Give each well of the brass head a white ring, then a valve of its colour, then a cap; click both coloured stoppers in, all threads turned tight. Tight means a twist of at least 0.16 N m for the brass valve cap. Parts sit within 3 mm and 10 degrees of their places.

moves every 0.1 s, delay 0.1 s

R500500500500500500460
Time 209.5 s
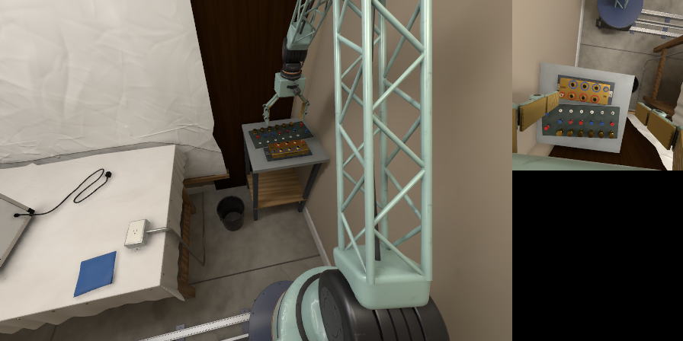C550 R538649460500600500402500480176e542487370

R496504501500501500460
R490510504500504500460
R481520508500505500460
R471529511500505500460
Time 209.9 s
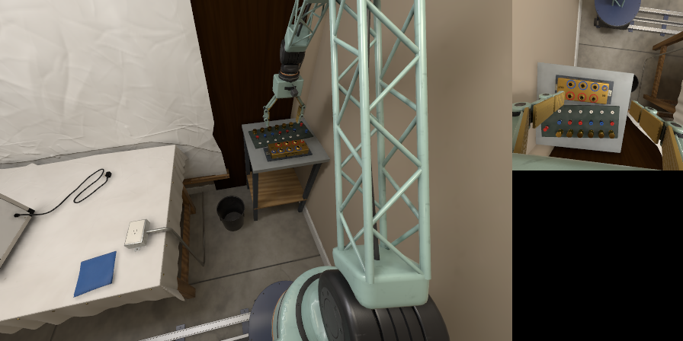C550 R533653461500600500401500485142e539490374

R465535513500506500460
R462537515501506500460
R466534513501505500460
R471529511501505500460
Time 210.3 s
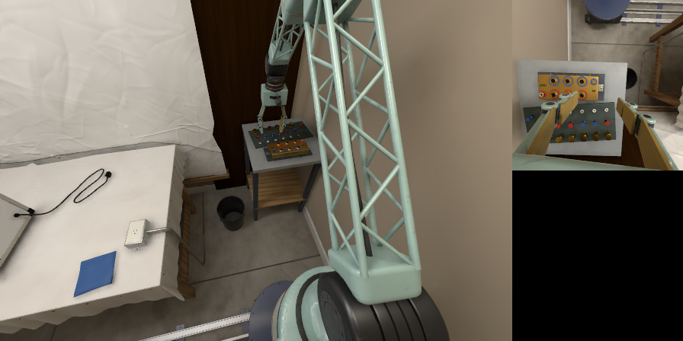C550 R518668467501600499400501493084e530503383

R478522509502505501460
R486514506502504501460
R493506503502502501472
hold
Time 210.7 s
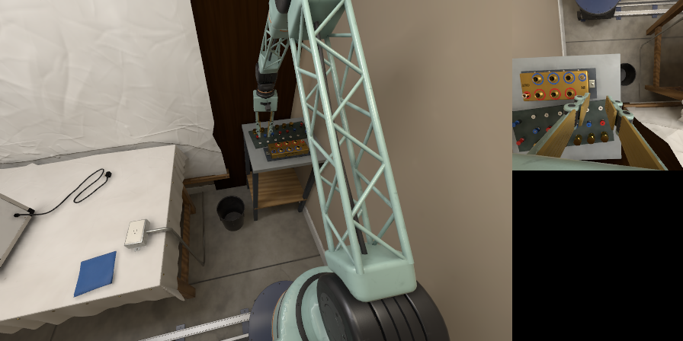C550 R511675470501600499400501499027e525509386

hold
hold
R500500500
hold
hold
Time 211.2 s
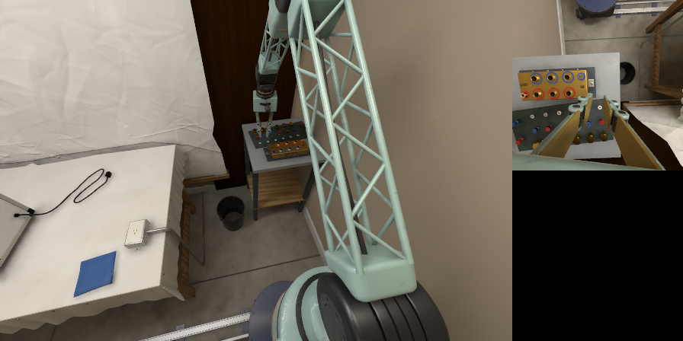C550 R511675470500600500400500499027e525509386

R499503503
R498507508
R495516518
R492524526
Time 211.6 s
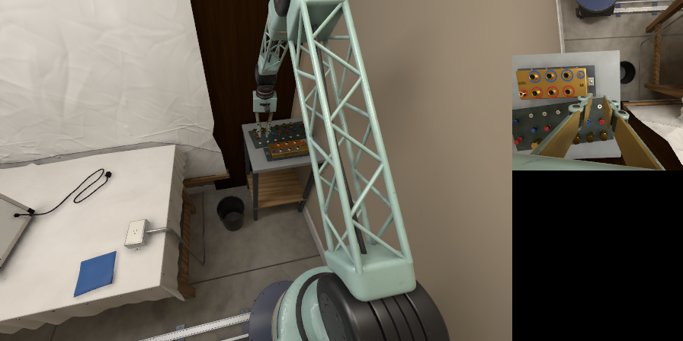C550 R510678474500600500400500499027e524513389

R491533529
R492537528
R495536521501501501500
R497534513
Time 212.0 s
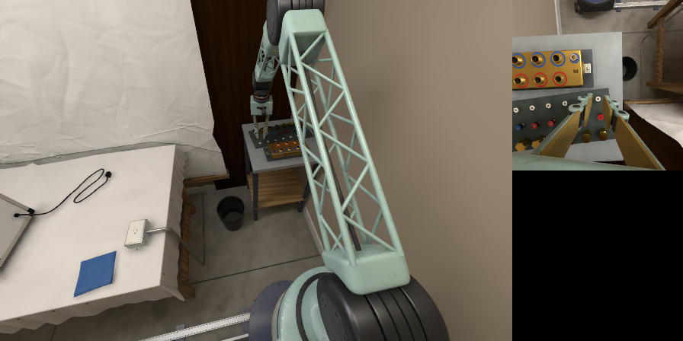C550 R507693485500600498400500499027e522531399

R499525505
R499516501
R500508500
hold
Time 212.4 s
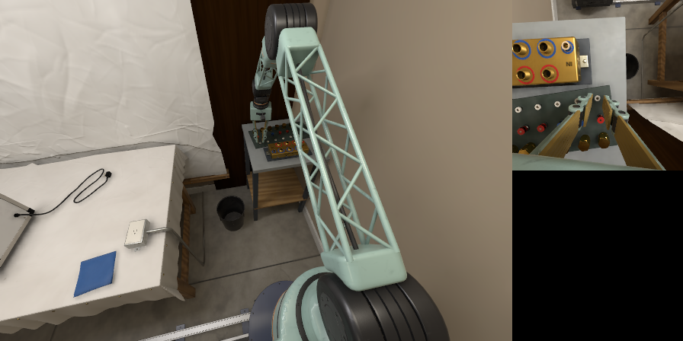C550 R507701487500600499400500500027e522537401

R501500500501500500500
hold
R500500500
R499504500
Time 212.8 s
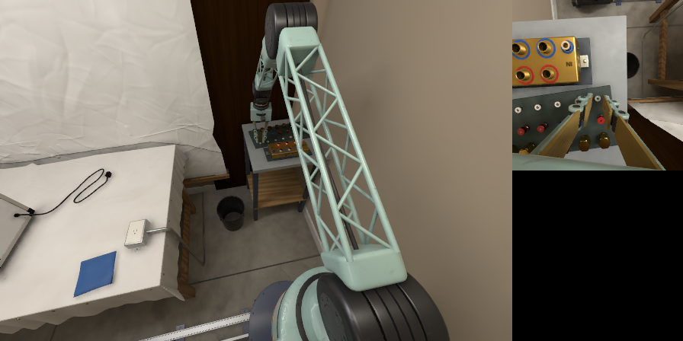C550 R507701486500600500400500500027e522537401

R499509500
R500511500
R501509500500500500485
R500505500
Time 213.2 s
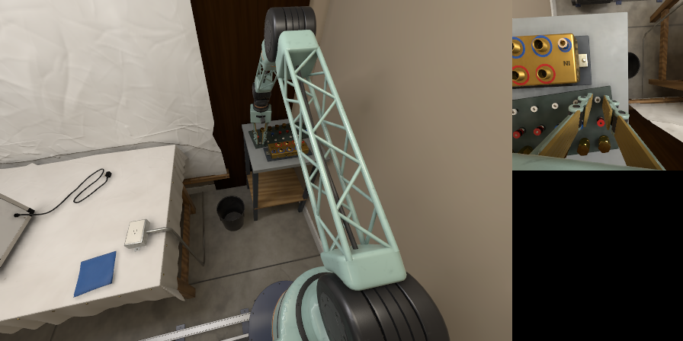C550 R507705486500600500400500500027e522539402

hold
hold
hold
R500500500500501500496
hold
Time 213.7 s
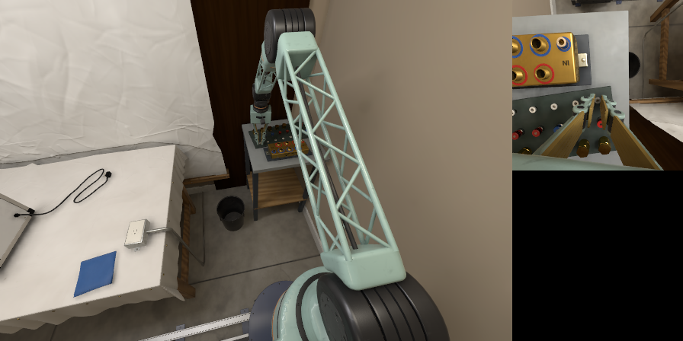C550 R507706486500600500400500500014e521540402

R500500500500500500500
hold
hold
R500493500
R502485499
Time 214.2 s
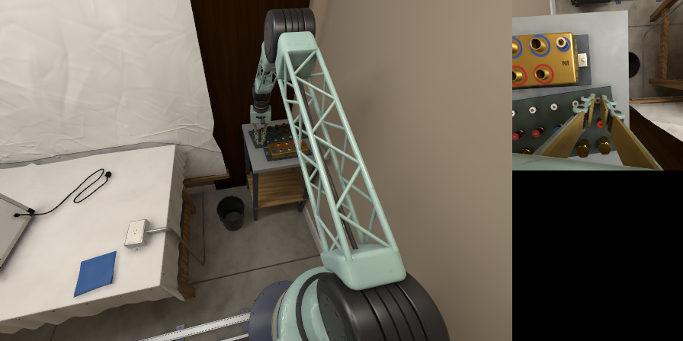C550 R507705486500600500400500500014e522539402

R510476492
R519473485
R528477477
R535485472
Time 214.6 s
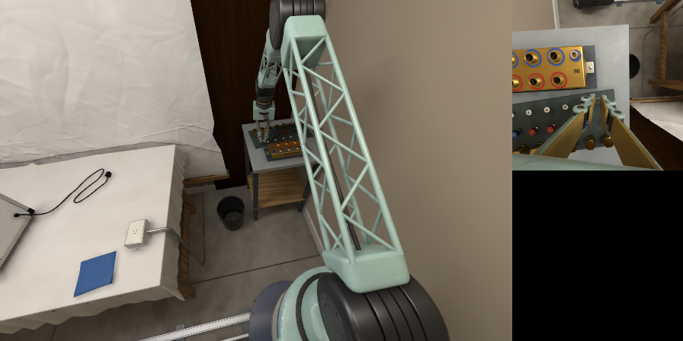C550 R514694481500600501400500500014e526526397

R539493469
R539493469
R537494470
R533497473
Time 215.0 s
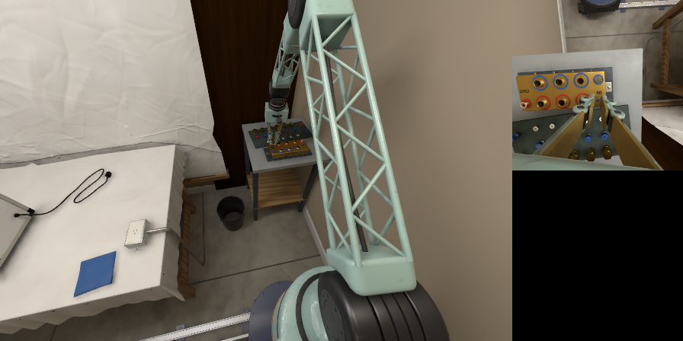C550 R530691467499600502400499500014e537515392

R527501479
R519504485
R510508492
R503509497
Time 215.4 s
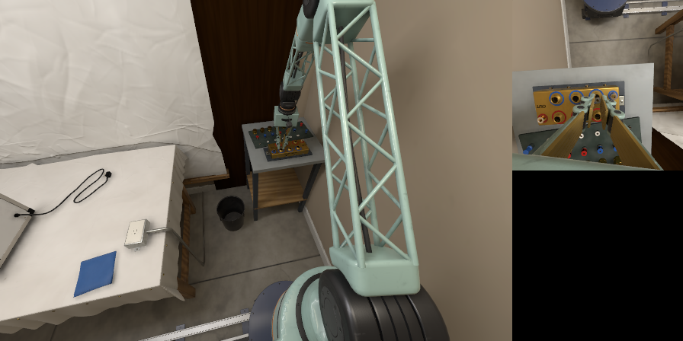C550 R539693460499600500400499500014e542513391

R500506500
hold
R500500500
hold
